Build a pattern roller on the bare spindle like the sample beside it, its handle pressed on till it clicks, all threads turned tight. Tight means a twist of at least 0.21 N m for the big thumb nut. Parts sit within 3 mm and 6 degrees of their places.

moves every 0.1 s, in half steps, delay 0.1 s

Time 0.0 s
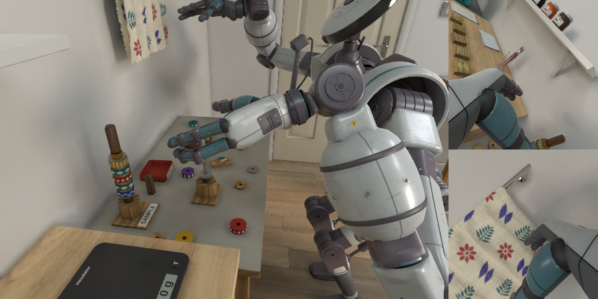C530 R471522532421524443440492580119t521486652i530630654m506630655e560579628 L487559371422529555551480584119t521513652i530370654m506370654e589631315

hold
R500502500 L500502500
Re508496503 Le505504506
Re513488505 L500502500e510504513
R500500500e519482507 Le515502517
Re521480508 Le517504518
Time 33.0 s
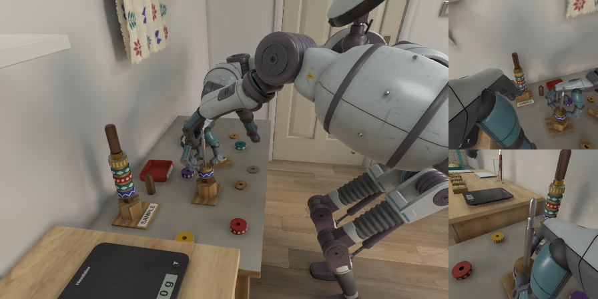C530 R483626432524588460415500448022t525529634i525586635m509556579e517583581 L498576393503593537600501491119t521514652i530370654m506370654e608558298

hold
Li498500500m500512500
Li495500500m500542491
Li493500499m501567464
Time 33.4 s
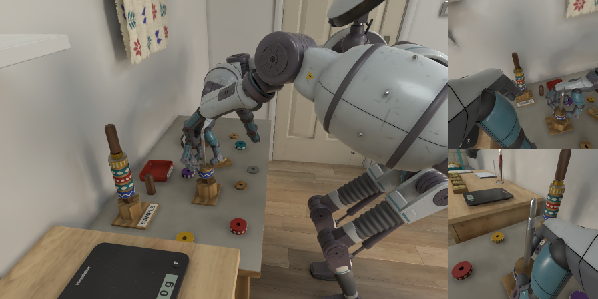C530 R483626432524588460415500448022t524529633i525586635m509556579e517583581 L498576393503593537600501491119t521514652i529370654m506377654e608558298

Li494500499m502559446
Lm501531455
Lm500507476
Lm501502489
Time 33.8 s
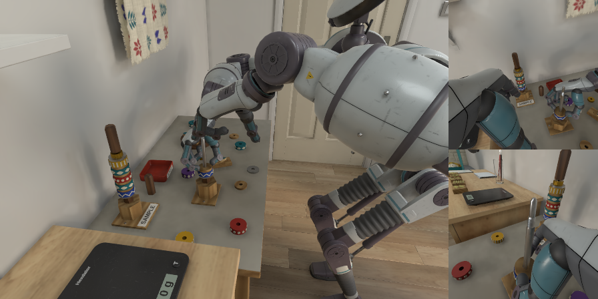C530 R483626432524588460415500448022t524529633i525586635m509556579e517583581 L498576393503593537600501491086t521514652i522371653m508445601e608558298

hold
Rt499506498i501493498 Lt500499500i499507502
Rt500502499i501497499 L498500501t500496501i500512502
Rt500499500i500501500 Lt500493501i500514501
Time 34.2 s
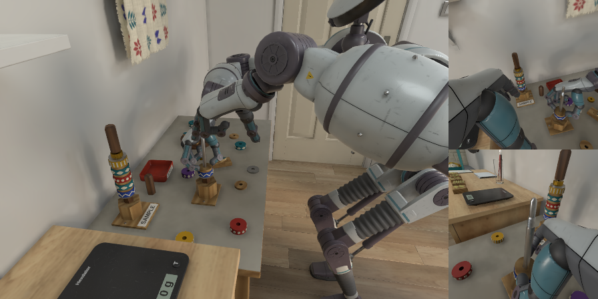C530 R483626432524588460415500448022t524529633i525586635m509556579e517583581 L498576393503593537600501491082t522513652i521374654m508446593e608558298

R498502501 L501500511t500491501i500512500
L501504526t500489501i500510500
R494494512t500498500i500502500 L505506553t500489500i500510500
R487486524t500497500i500503500 L506510579t500489500i500511494
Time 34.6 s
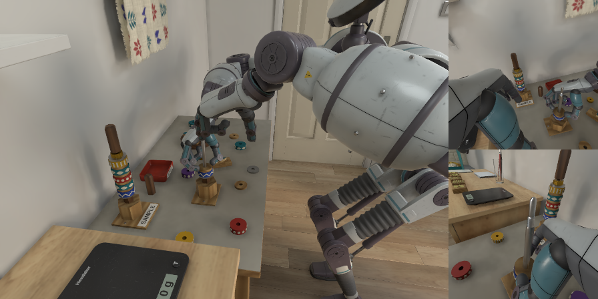C530 R483626432524588460415500448023t524528633i525587635m509556579e517583582 L499576396503593537600500491063t522502653i522391654m508446593e604559298

R479470550500502500500t500494503i499507502m500499503 L508510600t500489500i501510490
R474458572500506500500t498492509i497508507m500499507 L509512608499502498500t500491498i501505492
R481446591500512500500t497494507i498507507m500500507e541468569 L511510612t501490491i501502494
R493440598499518498500t497497505i499503505m500500508e551462580 L509510613t501492493i500502498
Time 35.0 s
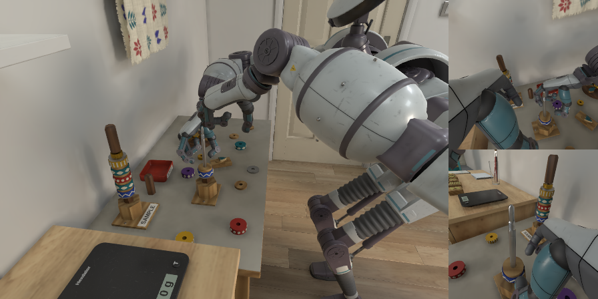C530 R479620443523588460413500450034t523521639i523596640m509555584e523578592 L500579416504593537600500491044t522488652i523402645m508446593e582568302

R504436602497522499500t498500501m500500507e559458583 L509510613t500491502i501510497m500500497
R511438603499526498500 L511512612t500503503i500499500m500500499e365532561
R516438603500526500500t501500500m500500503 L511510612t500500494i500497500e368524571
R517436602500526500500t502499500 L509510613t500493494i500503500m500500499e368522582
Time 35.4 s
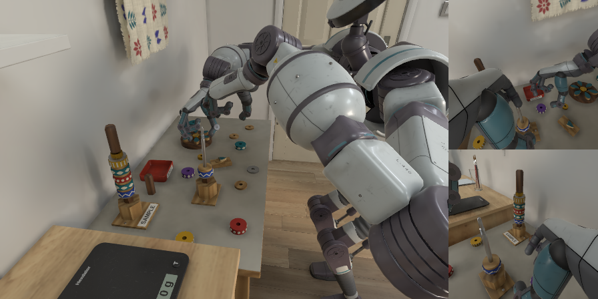C530 R479607463517588455406500465036t521520642i523597643m509555592e536570608 L502581438504593537600500491036t523482651i523406643m508446592e555574314

R517438602500526500500 L509514613t500483494i502514497m500500496e373520591
R515438601499526498500t501500500 L511516612t500501497i500498500m500500501e381514598
R515436601499526498500 L512524609500498500500e392514600
R515438601499526498500 L512534605500496500500t500510498
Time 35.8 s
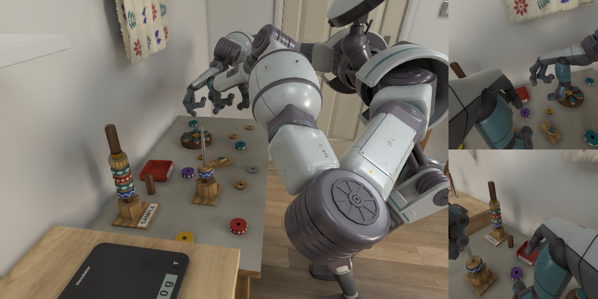C530 R482595483508587452401500483036t523519642i523597643m509555592e552564622 L504583461504593537600500491026t523474643i524410642m508446591e531578333

R517438601500526500500 L513550598500492500500t500504499
R517438601500526500500 L514564591500490500500
R515436601500528500500 L516572585501488502500
R514438600499526498500 L517574583501488502500e448542600
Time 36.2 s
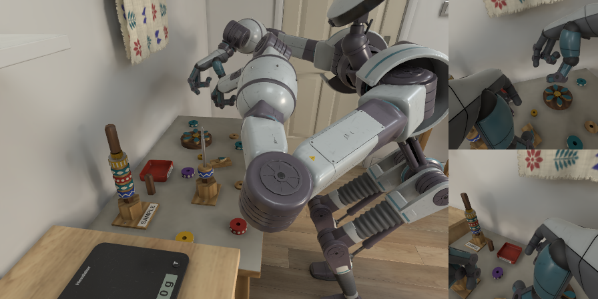C530 R484582504499587451400499502036t523519642i523597643m509555592e568560631 L506594480502593537600499496036t523481642i523403643m508446593e516585354

R514440595499526498500 L518578580e459544590
R514444591499524498500 L516582576500494500500e469548583
R512456572500518500500 L519588568500500500500e482556570
R508468549502512499500 L520590561500506500500e494558554
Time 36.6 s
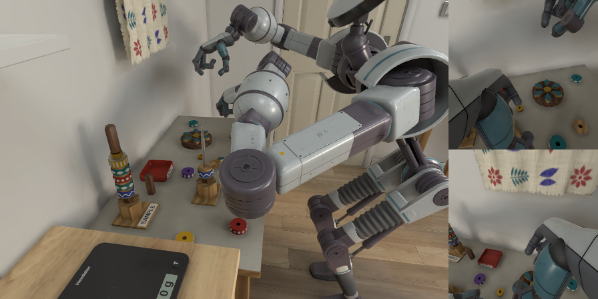C530 R487571523491587451402500519036t523519642i523597643m509555592e583557637 L510610496500593537600500502036t523481642i523403643m508446593e509595371

R502484523502506499500 L520596552500512500500e505560535
R499492507 L520598548500514500500e511558524
L517598536500512500500e517558512
R500502500500500500500 L514592529501510502500e520552504
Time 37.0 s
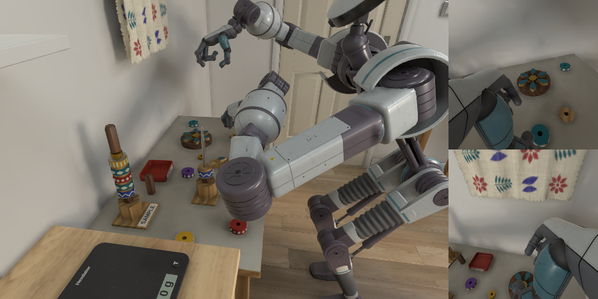C530 R487567527489587452403500523036t523519642i523597643m509555592e585557638 L514629507503593536600499494036t523481642i523403643m508446593e511606377

L508574516e520542495
L503552507e514528493
L500526500502502499500
L500512500
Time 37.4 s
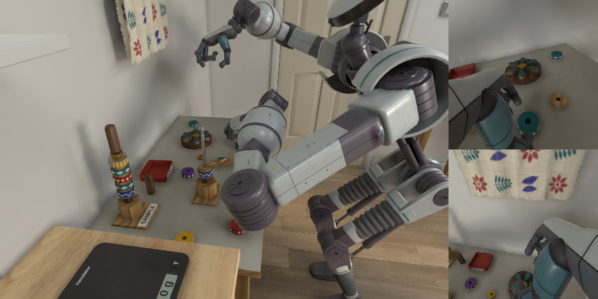C530 R487568528489587452403500523036t523519642i523597643m509555592e585557638 L515643510503593537600500491036t523481642i523403643m508446593e514613376

hold
hold
R500500500
L501502502
L499512507
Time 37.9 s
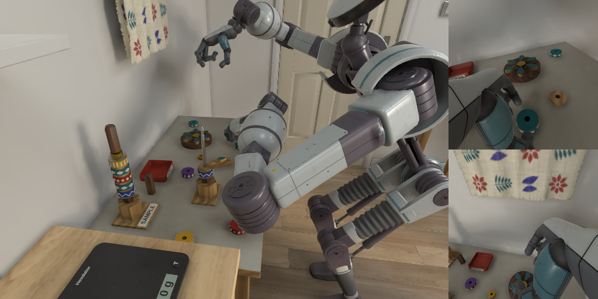C530 R487568527489587452403500523036t523519642i523597643m509555592e585557638 L515643510504593537599500490036t523481642i523403643m508446593e514613376

L498520514
L499528516
L499528512
L500528504
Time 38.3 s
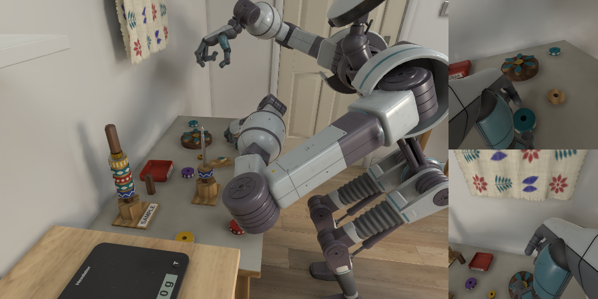C530 R487568527489587452403500523036t523519642i523597643m509555592e585557638 L515647513504593537599500490036t523481642i523403643m508446593e514616378

L501522502
L500512500e502502499
Le498496501
hold
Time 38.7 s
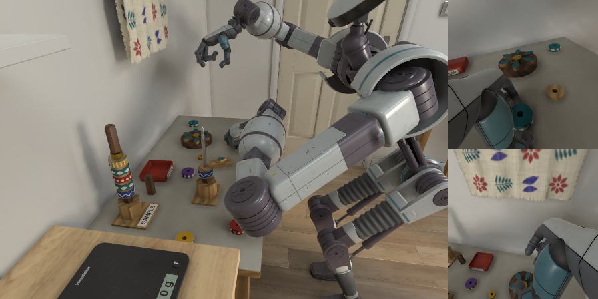C530 R487568527489587452403500523036t523519642i523597643m509555592e585557638 L515651513504593537599500490036t523481641i523403643m508446593e515617378

hold
L501504502t500499497i500501498
L502508504t501495492i501504493
Li501505492
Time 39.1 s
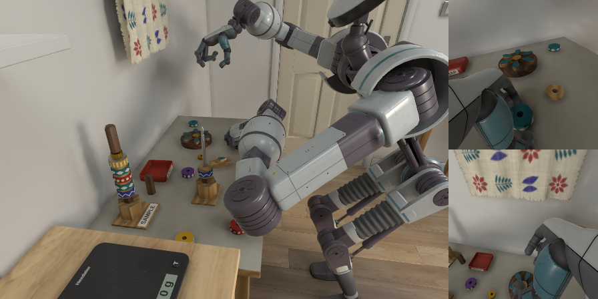C530 R487568527489587452403500523036t523519642i523597643m509555592e585557638 L515651514504593537599500490033t523479638i523405640m508446593e515618378

L501504502t501495495i501504495
L500502500i501504498
L500498500t500500502i500501500
L500484500t500497502i501505499m500500497
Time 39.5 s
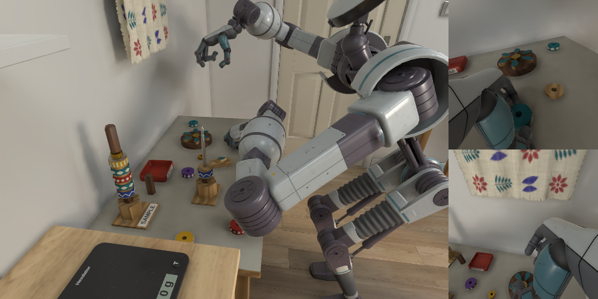C530 R487568527489587452403500523036t523519642i523597643m509555592e585557638 L515652514504593537599500490028t524476634i525408635m508446593e515618379

L498466501500498500500t500493501i501508498m500501496
L497444499t500491499e482470513
L495424498500496500500t501491495i501508497m500500496e474458515
L491404491500500500500t501491495m500500496e473442508
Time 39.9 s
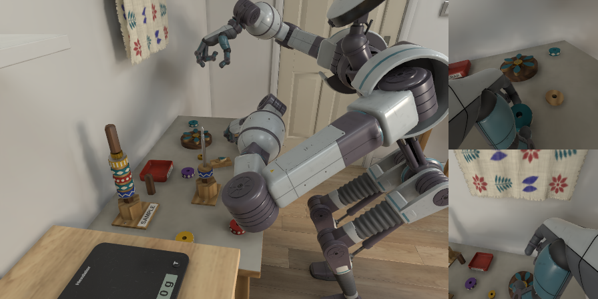C530 R487568527489587452403500523036t523519642i523597643m509555592e585557638 L515642514503593537600500491026t524475635i525410635m508447588e512613380

L486394480500504500500m500500496e477436489
L479392459498516501500m501500496e491426449
L475400443500526500500m501500496e509426412
L471406430500536500500
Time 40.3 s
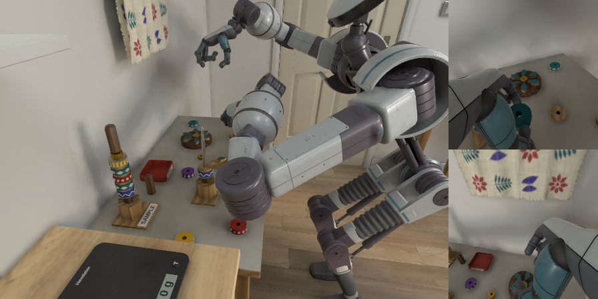C530 R487568528489587451403500523036t523519642i523597643m509555592e585557638 L511621507506593536598500482026t524474633i525409635m509446583e510599372

L470412423499538498500i501509498m500499497
L468416418500534500500
L465424412502524499500e558442393
L462438405502510499500m500499498e564450397
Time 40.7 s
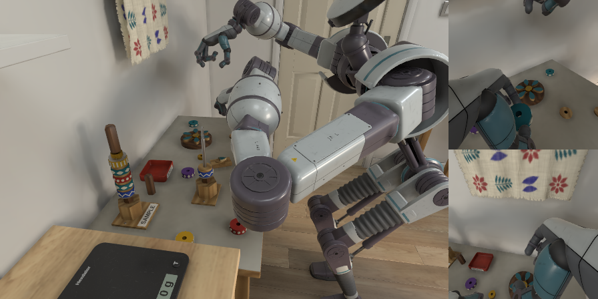C530 R487568527489587451403500523036t523519642i523597643m509555592e585557638 L506604491514593534592500461026t524474633i525409635m509445580e519587350

L457446401501496497500e565458407
L457456399501486497500e565468418
L456458397500478500500e566468425
L456462397500476500500e569470430
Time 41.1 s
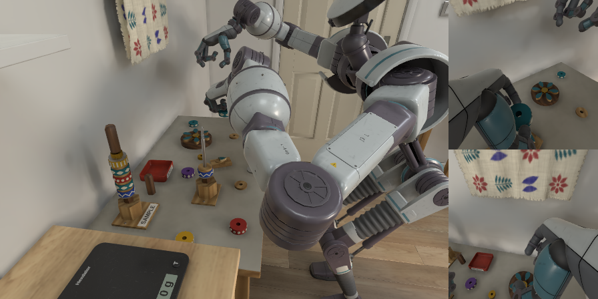C530 R487568527489587452403500523036t523519642i523597643m509555592e585557638 L497594471512593535595500468027t524474633i525409635m509445578e532579332

L458462396498476501500e569470434
L457462394498476501500e568472442
L458464396497478499500e567476444
L457472401500480500500e566478453
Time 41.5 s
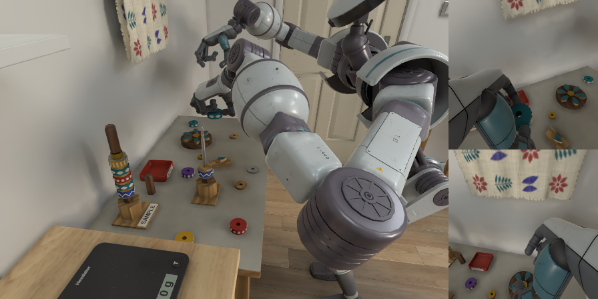C530 R487568527489587452403500523036t523519642i523597643m509555592e585557638 L489587450506593537599500483027t524474633i525409635m509445578e546574320

L459482409500484500500
L470498428500490500500
L480506452500494500500
L490508478
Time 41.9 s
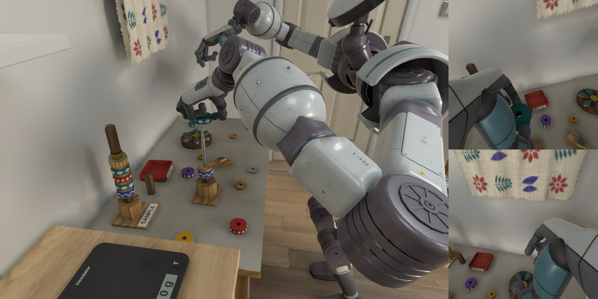C530 R487568527489587452403500523036t523519642i523597643m509555592e585557638 L482585434503593538600500491027t524474633i525409635m509445578e557572313

hold
L500500500498500501500
hold
hold
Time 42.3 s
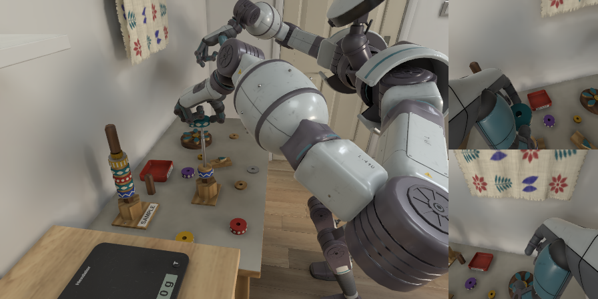C530 R487568528489587452403500523036t523519642i523597643m509555592e585557638 L482586434503593537600500492027t524474633i525409635m509445578e557572313

L501508502
L502516504503500501500
L502528504
L501534502
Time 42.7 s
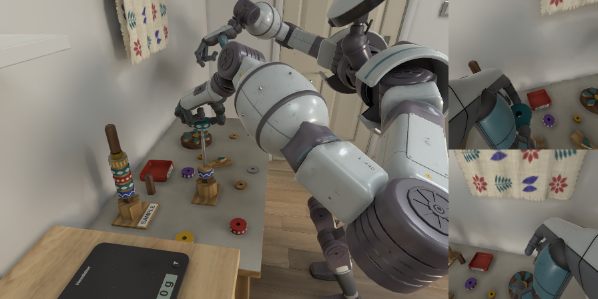C530 R487568527489587452403500523036t523519642i523597643m509555592e585557638 L482588434502593538600501492027t524474633i525409635m509445578e558573312

L501540502
L500540500
L500540500
L500542500
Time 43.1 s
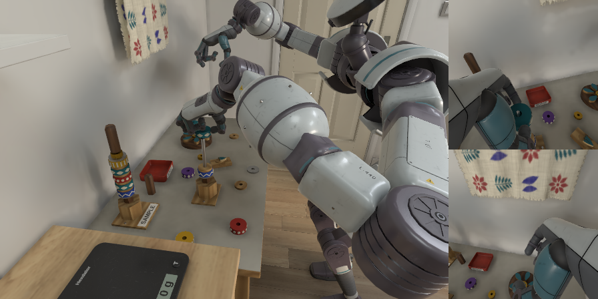C530 R487568527489587452403500523036t523519642i523597643m509555592e585557638 L482596434502592538600501492027t524474633i525409635m509445578e560576312

L501552502
L500566500e514514493
L502578499e517518494
L502582499e517520494
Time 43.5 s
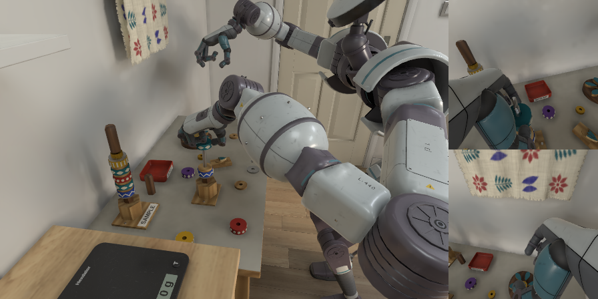C530 R487568527489587452403500523036t523519642i523597643m509555592e585557638 L482609434503593538600501492027t524474633i525409635m509445578e563579311

L503576501
L500566500
L500544500
L500530500
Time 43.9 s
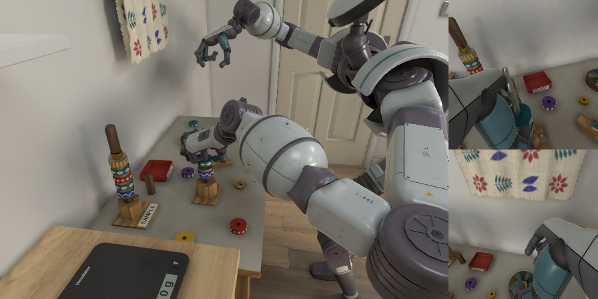C530 R487568527489587452403500523036t523519642i523597643m509555592e585557638 L482622434503592538600501492027t524474633i525409635m509445578e565583311

L500514500
hold
hold
hold
R502508490500498500500t500501500i500499500 Lt500496499i501505499
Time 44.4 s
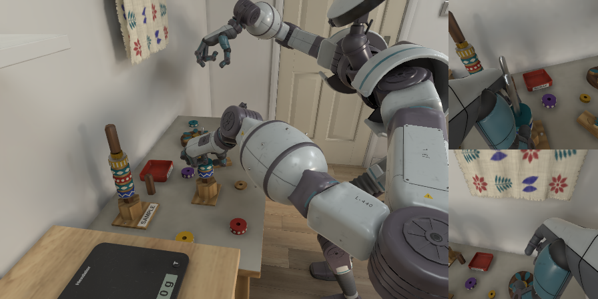C530 R487568527489587452403500523036t523519642i523597643m509555592e585557638 L482624434502592538600501492027t525474633i525409635m509445578e565584311

R507520477500496500500t500504499i500496499m500500499 L502500499t499500500i500501500
R512538455500492500500t500501500i500499500m500500501 Lt500501500i500499500
R515552438502490499500t500503499i500497499m500500499e470506492 L500498496
R520564424502486499500t501505499i501495499m500500496e461506488 L498494486t500501500
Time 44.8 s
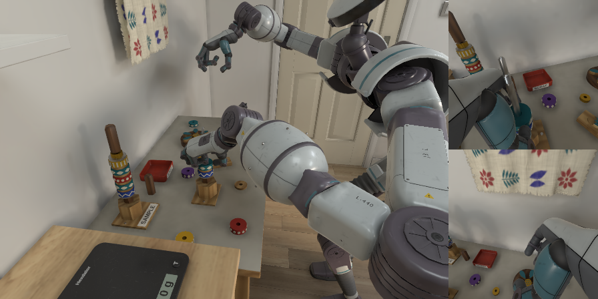C530 R490574520491587452402500519033t523521641i523595643m509555593e581558636 L482624434502593538600501492029t524475633i525407635m509445578e565583310

R523566418500484500500t501507499i501493499 L496486469t500502500i500500501
R524570416500484500500t501506499i501495499m500500496 L499476441502496499500t499505507i498496508m500500501
R523568414501484502500t500496500i500505500m500500504 L502466415502492499500t500507509i498497508m500501507
R524570416503484501500t500497500i500503500m500500502 L509468396503484501500t498504507i499496506m500502509
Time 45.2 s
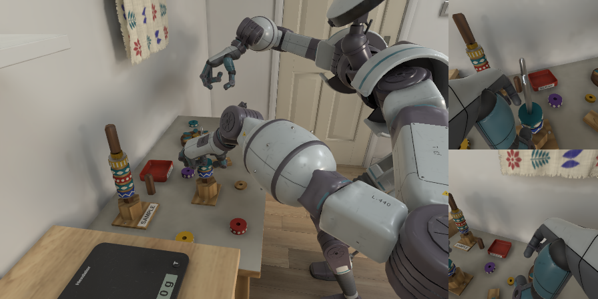C530 R494588503496587451400500508024t524527640i524590642m509555589e570561632 L482619424502592538600500494035t524480639i523404642m509445580e574578306

R526570415502486499500t500493499i499506499m500500504e434522469 L513474388503476501500t498501502i500499501m500502509
R524570416500486500500m500500502 L520480384504470500500t498499500m499500507
R524570416500484500500t499497499 L522484383505466502500m499499505
R522572416502484499500t500499500 L525488384505466502500t501500500
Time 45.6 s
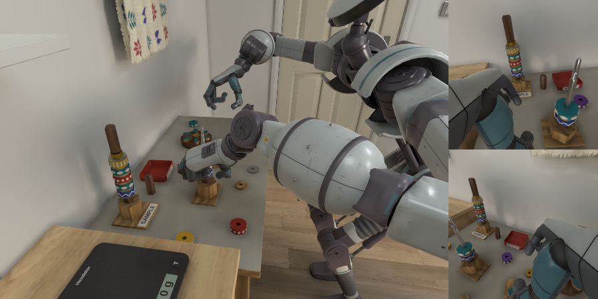C530 R500602486501588452400500497034t523521639i523595641m509554593e557567625 L485615401493591541599501514036t522481641i523403643m508446591e597566299

R522570416502484499500e430540449 L523486385505466502500m500499502e613440491
R522570415500484500500e431542442 L523486385504466500500m500500501e606446494
R524572416500484500500e435546442 L522486383504464500500e600450501
R524572416501486502500e435550438 L525486384503464501500e596452506
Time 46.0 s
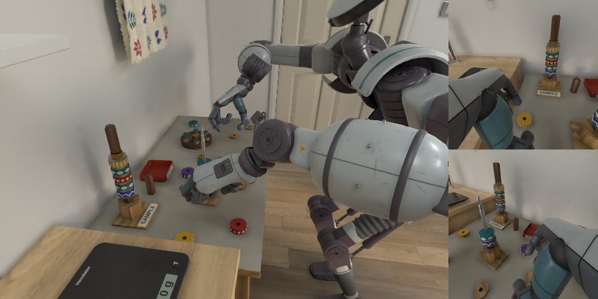C530 R505616469507588453401500486034t524520639i523596641m509554593e543576614 L489612378483589541593501537036t523481641i523403643m508446593e618555298

R522570416501486502500 L525486384504464503500e590454513
R522570416500484500500 L523486385505466502500e582462514
R522574421502484499500 L523488385505466502500
R518578434502488499500 L521486390504466503500
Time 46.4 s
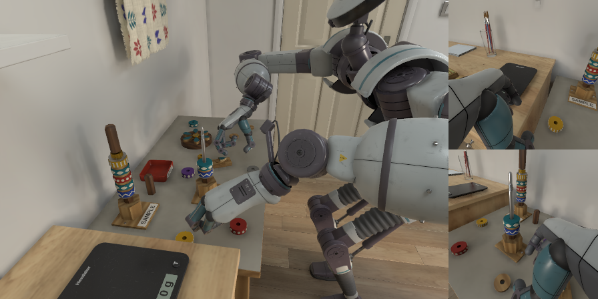C530 R510630453512589455403501475034t524520639i523596641m509554593e531586600 L494609354472588539581501558036t523481641i523403643m508446593e636546301

R515580451500492500500e481560456 L521488399503468501500
R508564474e496546478 L515492424502476499500
R504544489 L510494451502484499500
R499522498 L505498478
